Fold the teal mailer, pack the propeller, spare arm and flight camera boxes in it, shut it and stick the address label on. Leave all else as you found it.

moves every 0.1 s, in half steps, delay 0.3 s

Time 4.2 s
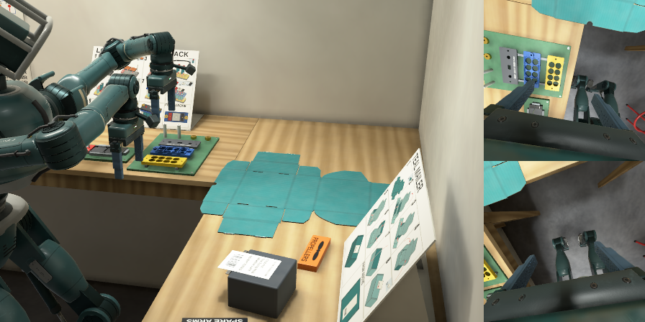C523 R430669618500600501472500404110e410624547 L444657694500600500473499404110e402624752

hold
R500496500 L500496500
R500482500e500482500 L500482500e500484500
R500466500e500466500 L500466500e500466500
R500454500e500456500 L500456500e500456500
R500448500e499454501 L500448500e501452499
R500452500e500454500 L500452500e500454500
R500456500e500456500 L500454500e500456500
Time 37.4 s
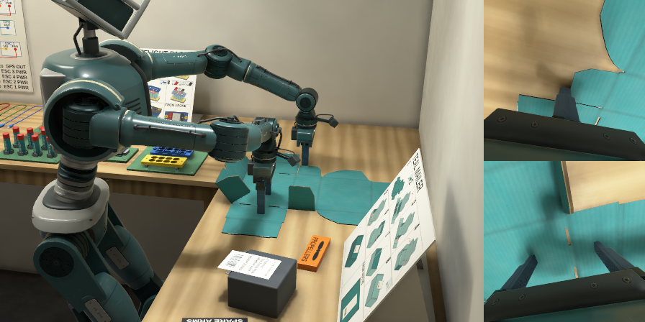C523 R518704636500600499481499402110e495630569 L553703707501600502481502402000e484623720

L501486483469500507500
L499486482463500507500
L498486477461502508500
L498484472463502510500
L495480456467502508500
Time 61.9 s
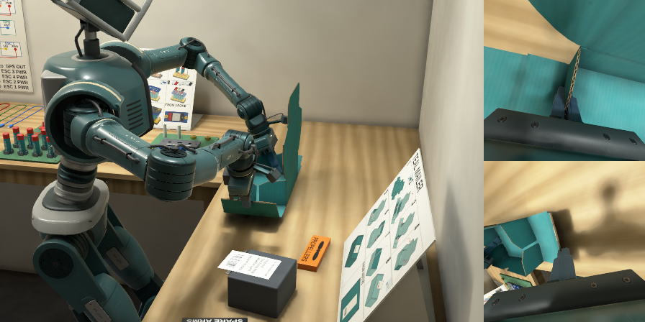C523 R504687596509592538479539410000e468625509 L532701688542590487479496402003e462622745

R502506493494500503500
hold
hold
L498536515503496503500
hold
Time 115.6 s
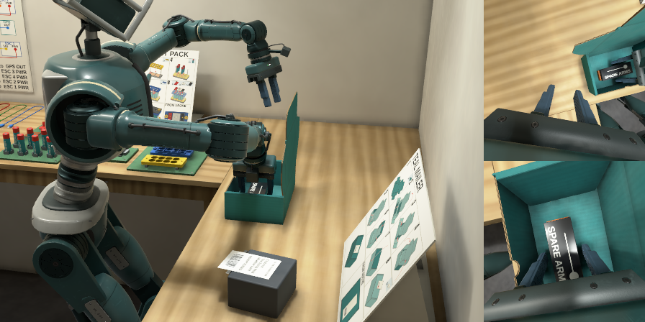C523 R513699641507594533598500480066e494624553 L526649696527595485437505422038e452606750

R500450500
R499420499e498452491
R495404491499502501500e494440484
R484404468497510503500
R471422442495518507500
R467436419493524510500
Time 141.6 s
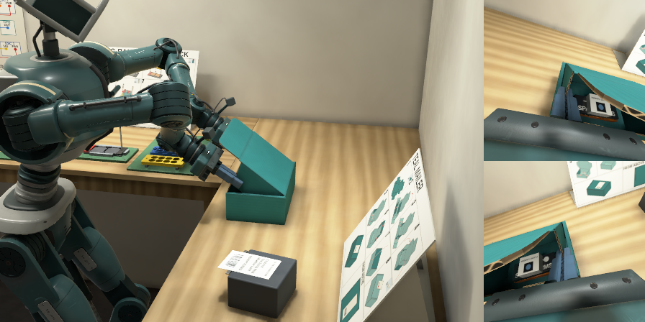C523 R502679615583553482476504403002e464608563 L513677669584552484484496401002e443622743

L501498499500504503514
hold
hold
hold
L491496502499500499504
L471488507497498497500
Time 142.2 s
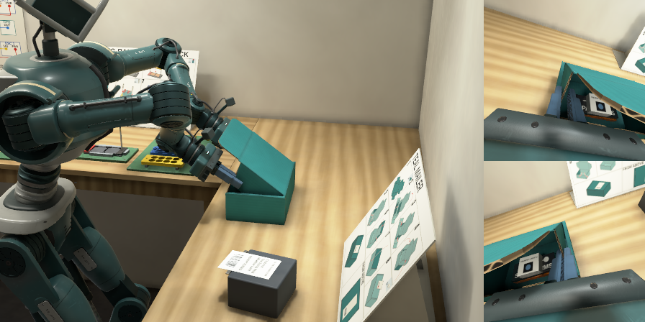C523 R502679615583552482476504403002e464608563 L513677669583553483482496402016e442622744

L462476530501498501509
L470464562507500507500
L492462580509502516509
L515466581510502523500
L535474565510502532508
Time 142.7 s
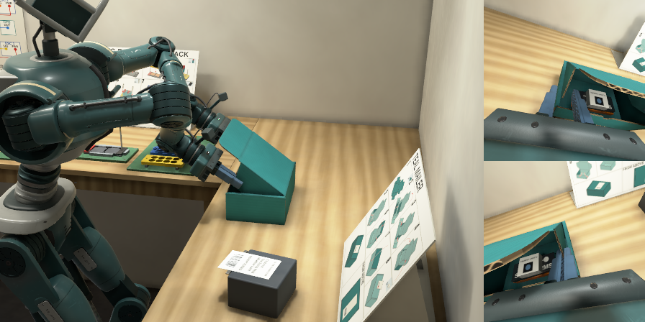C523 R502679615583552482476504403002e464608563 L507672676582554484483497402029e432620750

L544482536508502536500
L548488511510502537507e558458471
L548492499510500537500e573454458
L548492494508500539507e574458451
L546492491508500539500e573464444
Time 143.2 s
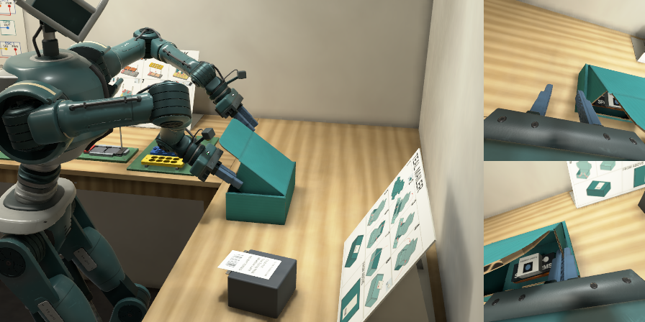C523 R502679615583553482476504403002e464608563 L515665689563576488481500402052e430613751

L546492488508498539508e574468435
L544494486507498537500e572476428
L542496472507500537510
L538498449508500536500
L525504423507500529508
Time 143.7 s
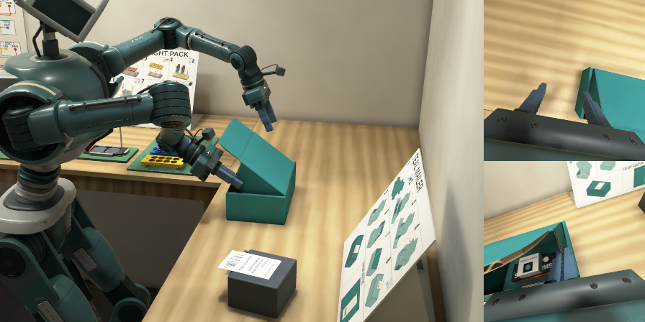C523 R502679615583553482476504403002e464608563 L529663686529596494481500402072e450604735

L508512406505498520500
L499516395504498516507e544506408
L496516395504500513500e535506408
L496518404501500510508e528512418
L492526415500500508500e521518429
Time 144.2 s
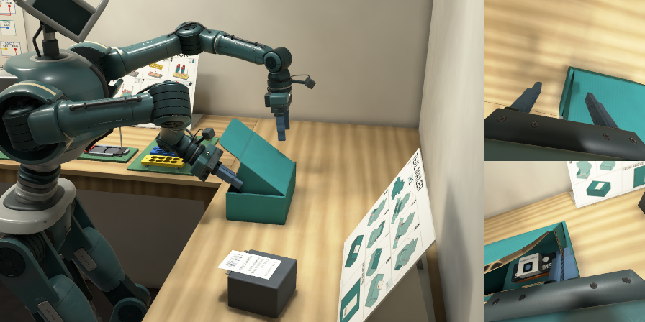C523 R502679615583553482476504403002e464608563 L533665662506600499481500402091e467604708

L491530435500500506507e514518447
L488536451
L489534467500500500504
L490526477
R503500500500500500514 L492516486
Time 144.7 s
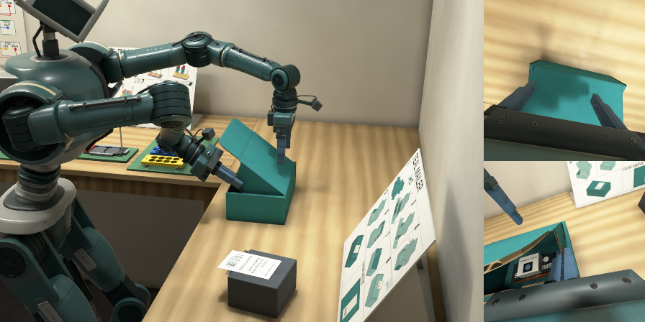C523 R502679615583553482476504403002e464608563 L530672644500600500481500402106e472608691

hold
hold
hold
R487496501
R469484501500498497500
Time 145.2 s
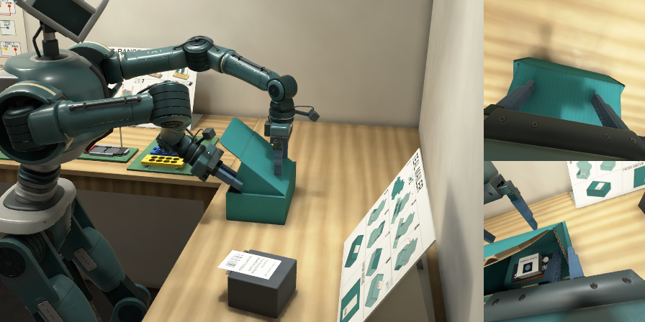C523 R503679615583553481476504403016e464608563 L529675641500600500481500402110e473610690

R457472485500496500497
R453462451498494510500e484452447
R461456428498494518497
R472454422500496527500
R483456443503498533500
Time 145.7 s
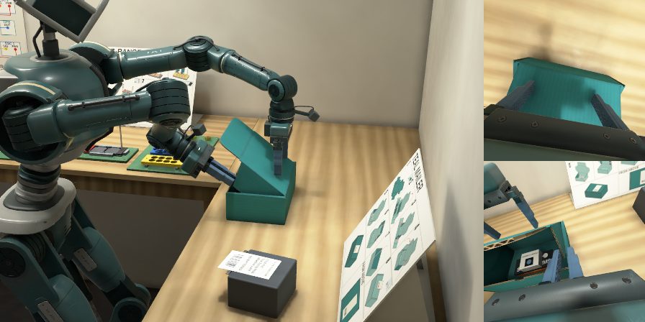C523 R493672609581556484479503402011e462603558 L529675641500600500481500402110e473610690

R490456471504498537500
R495454494505498538500e466464458
R497454508507500537500
R498452515507500537497
R499454520507500537500
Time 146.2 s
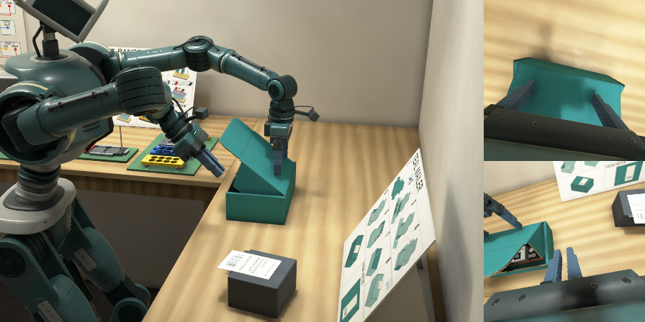C523 R489662599563577488481500402011e452591536 L529675641500600500481500402110e473609690

R504454529507500534500
R511454544507500534500
R520462566506500530494
R532476585503500519500e529498585
R536488584e523498587
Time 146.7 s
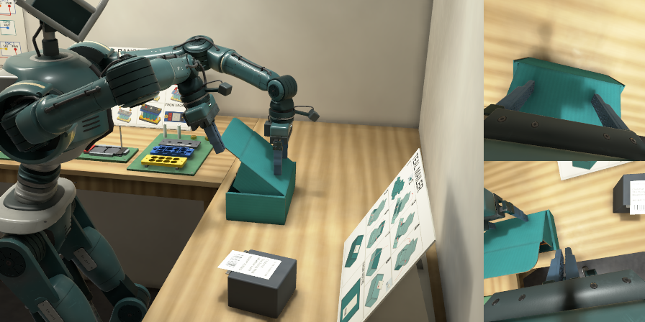C523 R490648606533594494481500402005e451588538 L529675641500600500481500402110e473609690

R531494566
R521498541
R511500517
R503500503
hold
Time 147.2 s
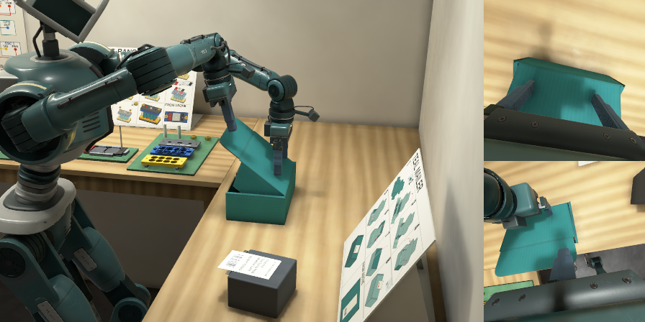C523 R498645625525597495481500402000e457588557 L529675641500600500481500402110e473610690

hold
R498512507
R497526514
R495542521500502500500
R492552527 L503504500
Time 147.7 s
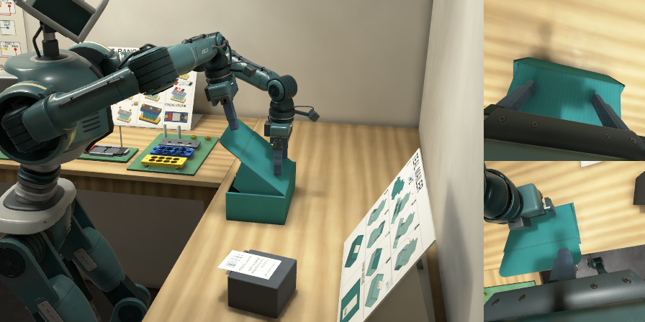C523 R498646626525597495481500402000e457589558 L529675641500600500481500402110e473610690

R479558522 L509508498
R468556513e507514507 L517516495
R463558507e506512503 L527520491
R467558506e507516505 L533522489500502500500
R471562504e508524506 L526526493
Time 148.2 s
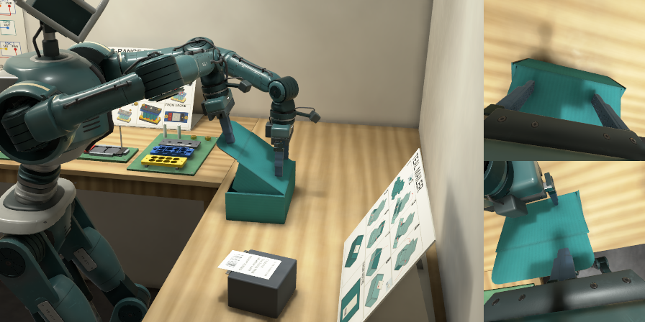C523 R494659631526597495480500402000e460594562 L531677640500600500481500402110e473611687

R474564505e508526509 L514528495
R477564505e508526512 L506524500501500499500
R480562505 L501518499
R487552504 L500518500
R493538501
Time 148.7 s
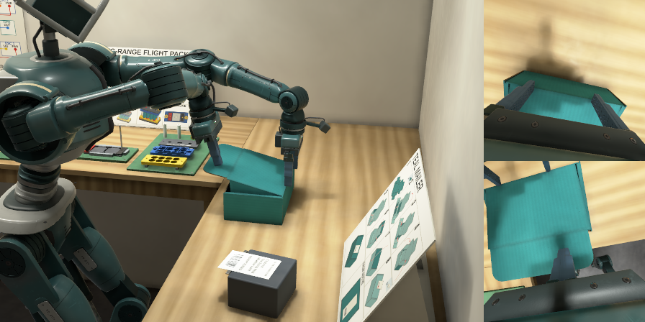C523 R485677632526596495480500402000e462599564 L536682639500600500480500402110e474617679

R499520501
hold
R503502500
hold
hold
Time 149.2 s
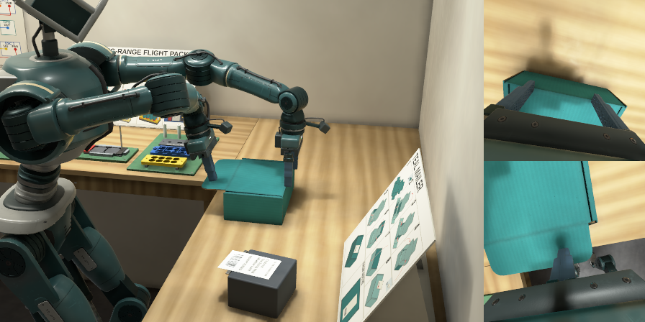C523 R483684633526596495480500402000e463604566 L536682639500600500480500402110e474617679

R499510501500502503500 L503518500
R494520500 L503520500
R493534501
R496544501
R496552501
R497554500e504524510
R493550501
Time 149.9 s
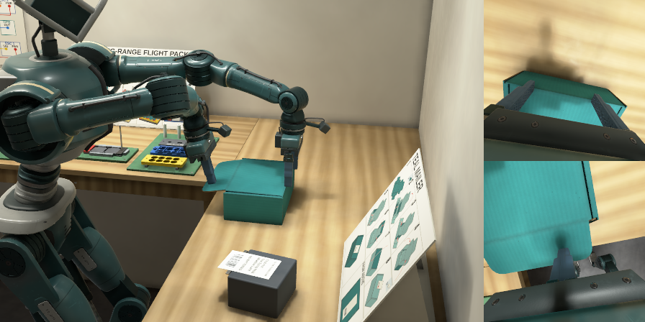C523 R483688633526596494479500402000e464607567 L536682639500600500480500402110e474617679

R490544501
R492536500
R494526500
R500512500 L500520500
hold
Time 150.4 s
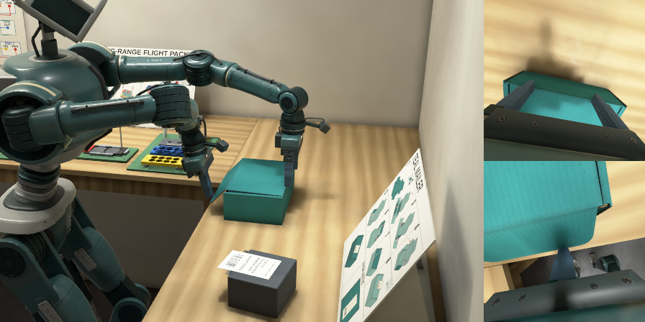C523 R480699633525597494479500402000e464612570 L536682639500600500480500402110e474618679

R506502500
R513500499
R521498497
R529494496
R533492494
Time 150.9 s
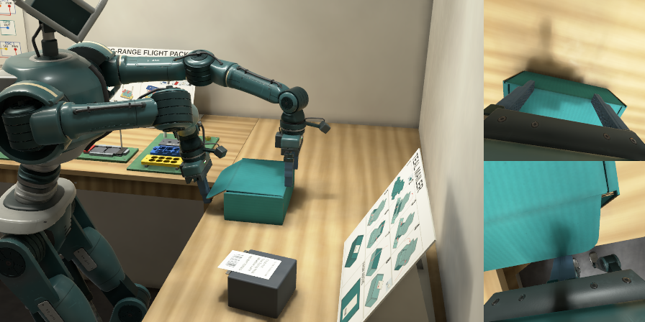C523 R480701633525597494479500402000e465613570 L536682639500600500480500402110e474617679

R533488494
R530476494 L496520501
R526460495e496470490
R521452497 L496518501
R519450497 L499516501
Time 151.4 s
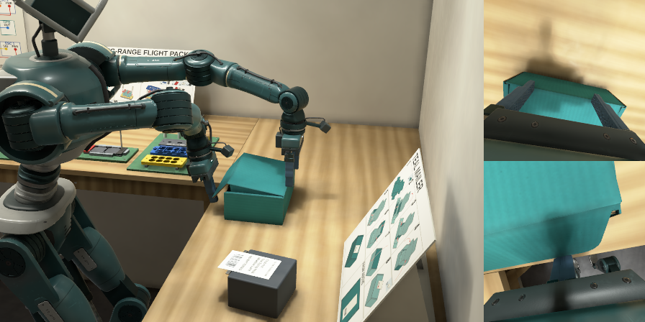C523 R485699632524597494479500402000e465613568 L537682638501600499480500402110e474617679

R519452497501500501500
R519454497501500504500 L496514501
R527464494502500509500 L496514501
R534480493502500514500
R530502494505500517500
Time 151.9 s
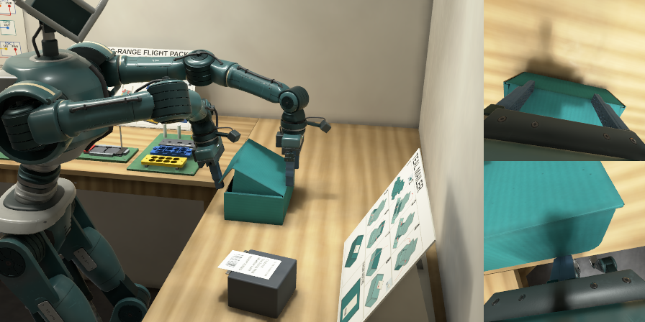C523 R489687631523597495479500402000e463606565 L537682638501600499480500402110e474617679

R521516497505500517500 L496514501
R511520498502500514500
R506516500501500510500
hold
L496514501
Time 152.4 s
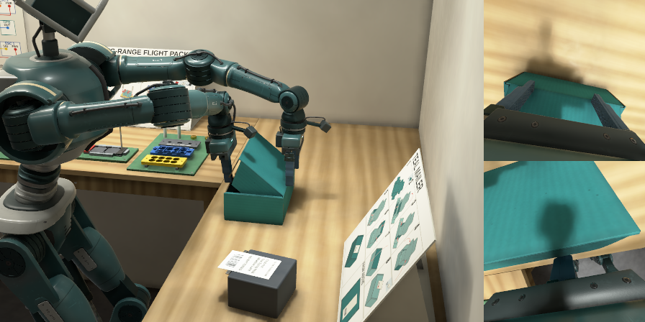C523 R494685630510600498479500402000e464610564 L537682638501600499480500402110e474617679

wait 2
L498504504501500504494
R507514499 L501494507501500504482
L505480512501500501500
R504514499 L508466517500500500481
L502464523500500500500
